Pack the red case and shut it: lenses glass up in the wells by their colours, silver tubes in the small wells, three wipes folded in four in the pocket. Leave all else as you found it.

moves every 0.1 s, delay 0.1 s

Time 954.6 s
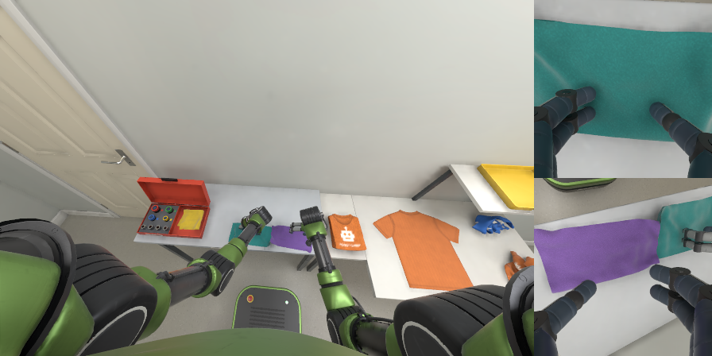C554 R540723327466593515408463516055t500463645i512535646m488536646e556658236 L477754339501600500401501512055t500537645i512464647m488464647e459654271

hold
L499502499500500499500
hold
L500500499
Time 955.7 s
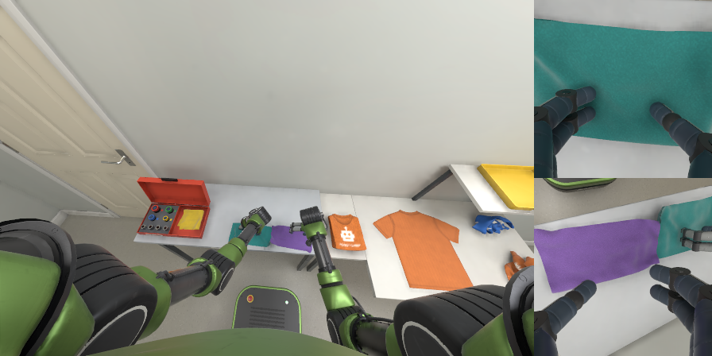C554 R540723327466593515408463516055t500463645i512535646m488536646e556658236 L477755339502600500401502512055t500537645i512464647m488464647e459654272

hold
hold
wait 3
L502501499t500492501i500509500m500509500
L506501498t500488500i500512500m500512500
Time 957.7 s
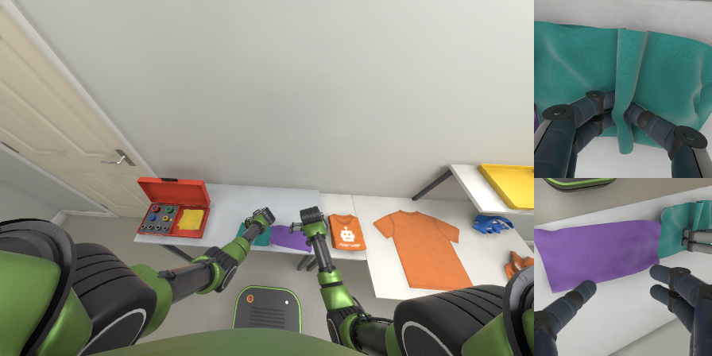C554 R540723327466593515408463516055t500463645i512535646m488536646e556658236 L482756338502600500401502512000t500509643i512492645m488492645e461653273

Lt500503502i500498501m500498501
Li500498501
Lt500503501i500498501m500498501
L499498499t500503501m500498501
L499497499
L499497499t500502501i500499501
hold
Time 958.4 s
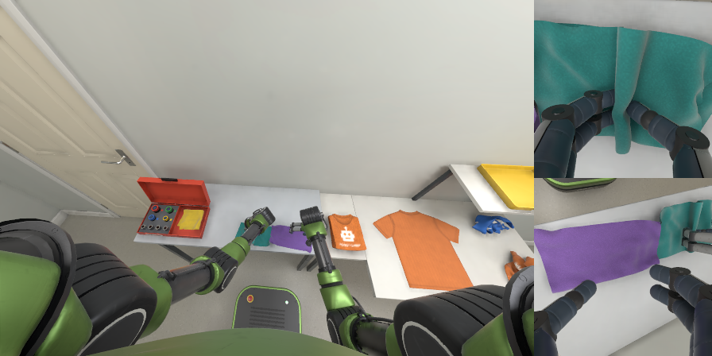C554 R540723327466593515408463516055t500463645i512535646m488536646e556658236 L482755338502600500401502512006t500513644i512490646m488489646e461653272

hold
L500499499t500504501i500495500m500495501
hold
hold
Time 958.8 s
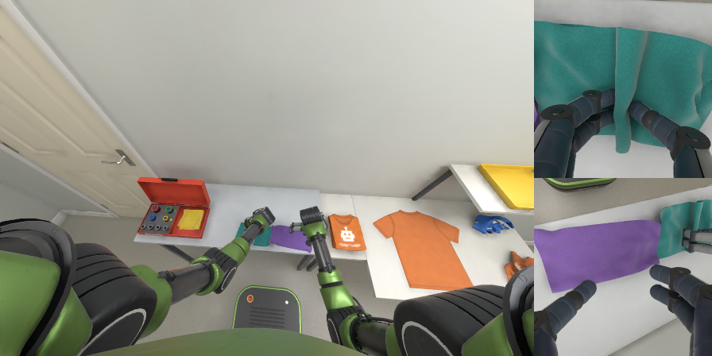C554 R540723327466593515408463516055t500463645i512535646m488536646e556658236 L482755338502600500401502512013t500516645i512486646m488486647e461653272

Lt500497500i500503500m500504500
Lt500495500
Lt500495500i500505500m500506500
Lt500495500i500505500m500505500
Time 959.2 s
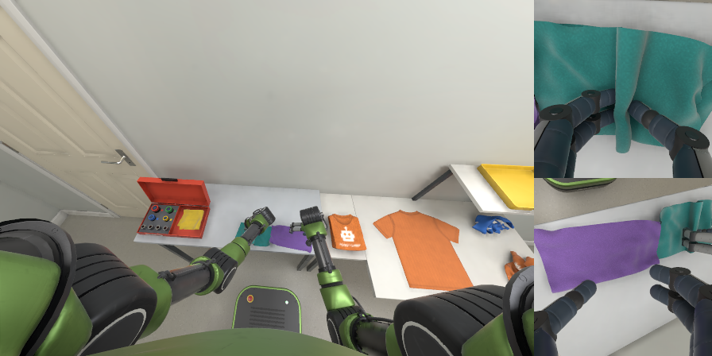C554 R540723327466593515408463516055t500463645i512535646m488536646e556658236 L482755338502600500401502512007t500513646i512488646m488489647e461653272

Lt500495500i500505500m500505500
Lt500495500i500505500m500506500
Lt500495500i500505500m500506500
Lt500494500i500505500m500506500
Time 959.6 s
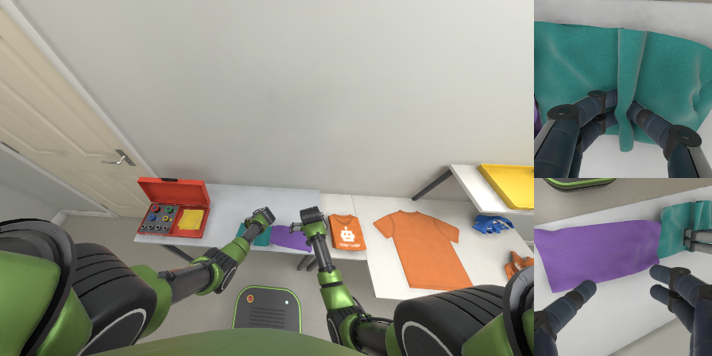C554 R540723327466593515408463516055t500463645i512535646m488536646e556658236 L482755338502600500401502512000t500508646i512493647m488494648e461653272

Lt500493499i500506500m500506499
Lt500494498i500504499m500505498
Lt500487494i500510496m500512495
Lt500481490i500515493m500517492
Lt500478488i500517491m500519491
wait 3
R499501500500500499500 L500499499500500498500
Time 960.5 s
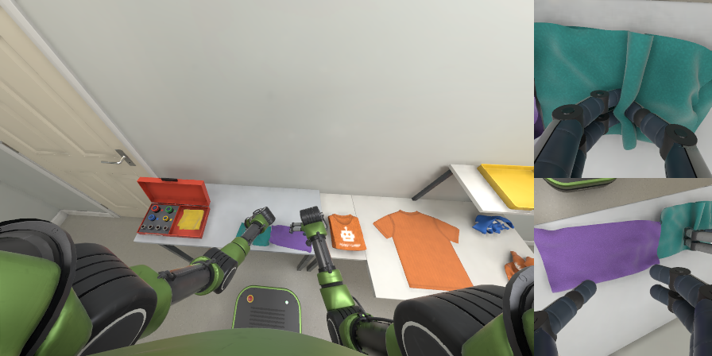C554 R540723327466593515408463516055t500463645i512535646m488536646e556658236 L482755338502600500401502512000t500507647i512494648m488495648e461653272

R499503501499500498500 L500498499500500497500t500479489
R498506502499500497500 L500497499499500495500
R497509503498500496500 L500496500499500493500
R496511504498500495500 L501495500499500491500
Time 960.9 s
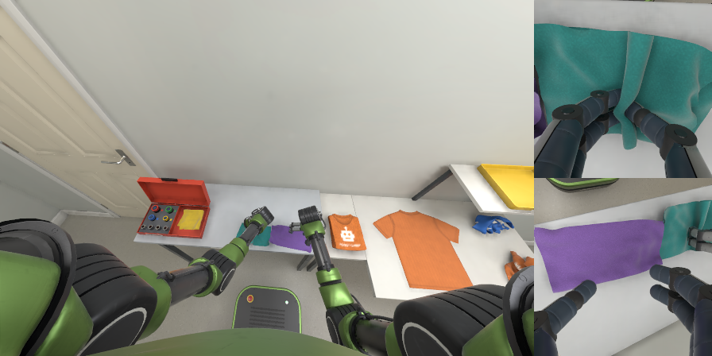C554 R540725328468594514407466516055t500463645i512535646m488536646e556658238 L482754338508600499401508512000t500507647i512494648m488495648e459654271

R497512504498500494500 L501494499499500490500
R497513505497500494500 L501494499499500489500
R497513505497500494500 L501493499499500489500
R497513505497500494500 L501494499499500489500
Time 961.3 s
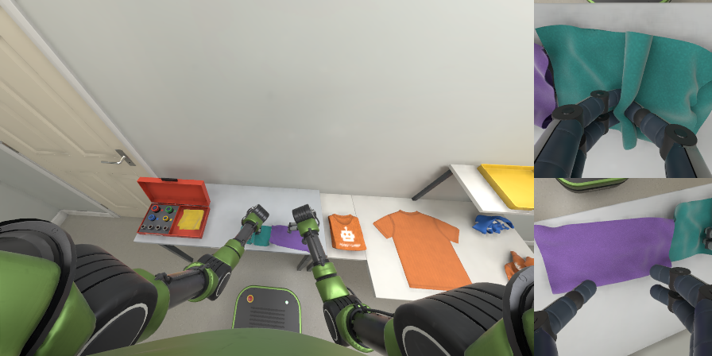C554 R539730329475596510405474517055t500463645i512535646m488536646e555658243 L483752338520598497403520511000t500507647i512494648m488495648e456655267

R496513505498500493500 L501494500499500490500
R496514505498500493500 L501495499499500490500
R497514505497500493500 L501496499499500490500
R497516505497500493500 L501495499499500490500
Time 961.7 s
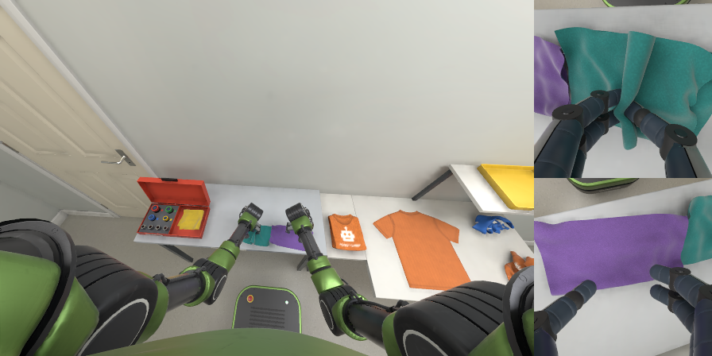C554 R538735332484598507403483518055t500463645i512535646m488536646e553657250 L484750338533594496406533511000t500507647i512494648m488495648e453656265

R497519505496500492500 L501495499499500491500
R496521506496500491500 L501496499500500492500
R497522506496500491500 L501497499500500492500
R498521505497500492500 L501497498499500493500
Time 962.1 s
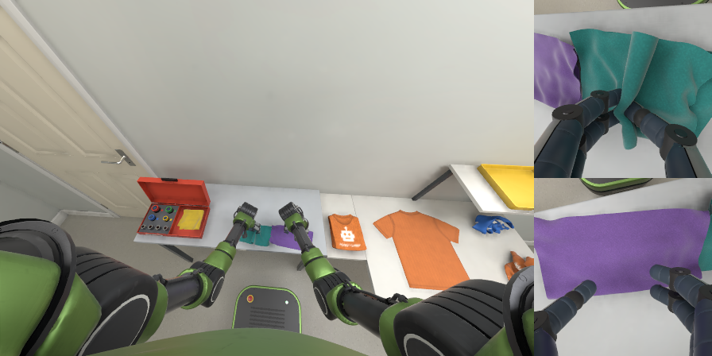C554 R537743334494600502402494519055t500463645i512535646m488536646e549655259 L484749338542590495410543511000t500507647i512494648m488495648e451657263

R498521503498500494500 L501498498499500495500
R499519501499500496500 L501498499500500497500
R500517500
R500512499
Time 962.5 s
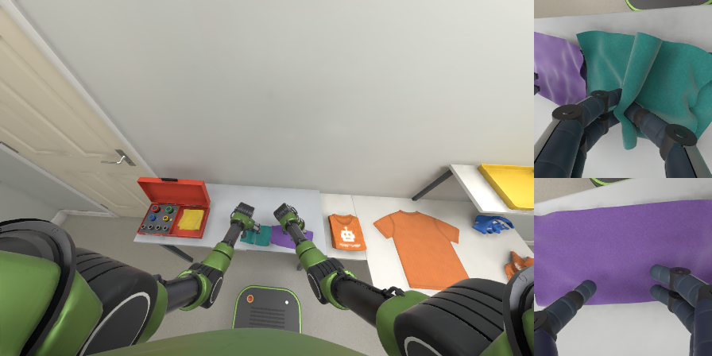C554 R537750335500600500402500519055t500463645i512535646m488536646e546653266 L485748338547588495412547510000t500507647i512494648m488495648e451657262

R500508499
R500504499
R500502499
hold
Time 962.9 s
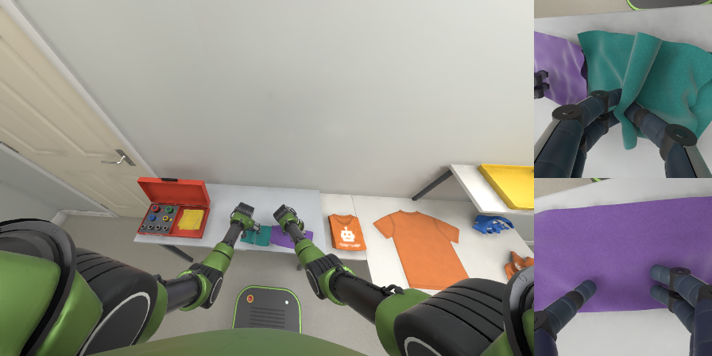C554 R537752335500600500402500519055t500463645i512535646m488536646e545652268 L485748338547588495412547510000t500507647i512494648m488495648e451657262

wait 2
R500500499
R500501499
R500502499500500501500
R500503499
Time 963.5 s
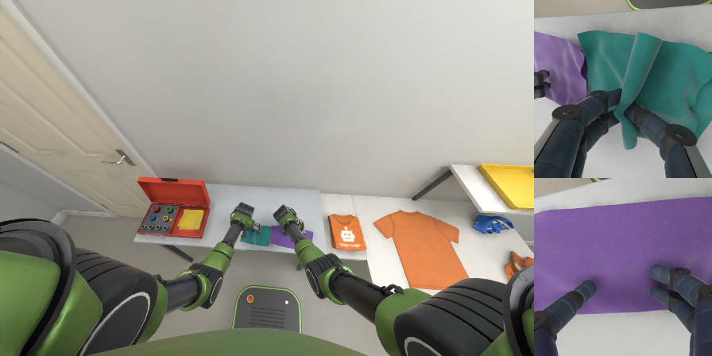C554 R537753335500600500402500519055t500463645i512535646m488536646e545652268 L485748338547588495412547510000t500507647i512494648m488495648e451657262

R500504499
R500504499501500501500
hold
R500502499
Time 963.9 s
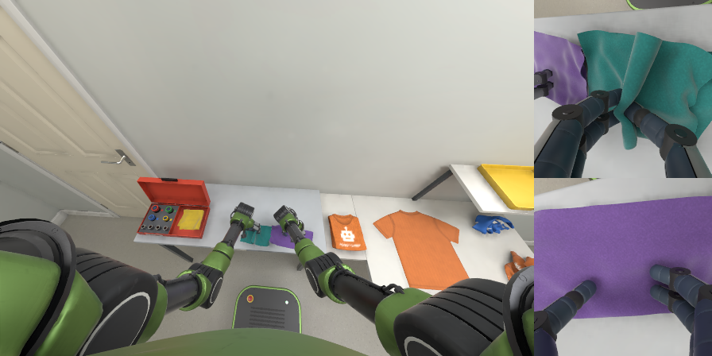C554 R537754335499600500402499519055t500463645i512535646m488536646e545652269 L485748338547588495412547510000t500507647i512494648m488495648e451657262

R500501500500500501500
hold
hold
hold
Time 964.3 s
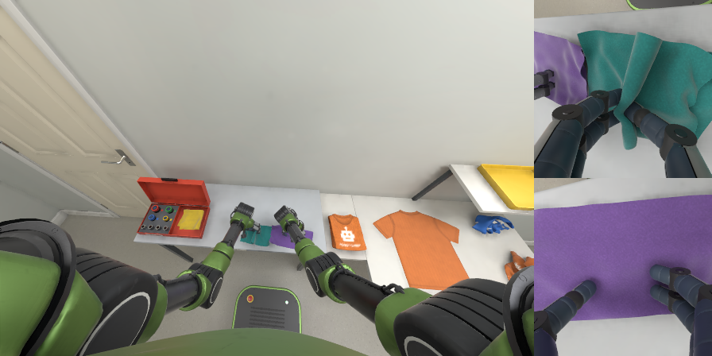C554 R536755335498600500402498519055t500463645i512535646m488536646e545652269 L485748338547588495412547510000t500507647i512494648m488495648e451657262

hold
hold
R500501498
hold
R500502499
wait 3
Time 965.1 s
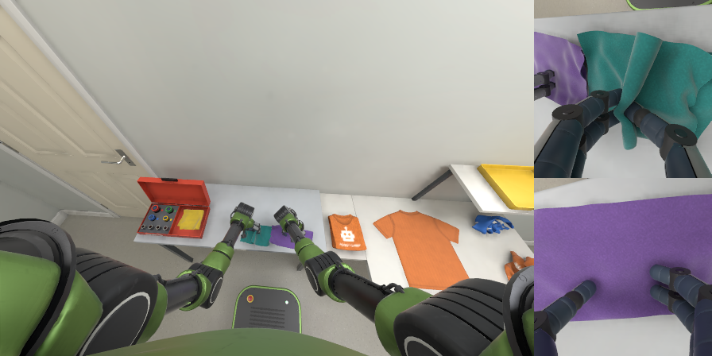C554 R536755335499600500402498519055t500463645i512535646m488536646e544652270 L485748338547588495412547510000t500507647i512494648m488495648e451657263

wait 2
R498501499t500508500i500492500m500492500
R494501500t500512500i500488500m500488500
R490501501t500512500i500488500m500488500
R487501501t500511500i500488500m500488500
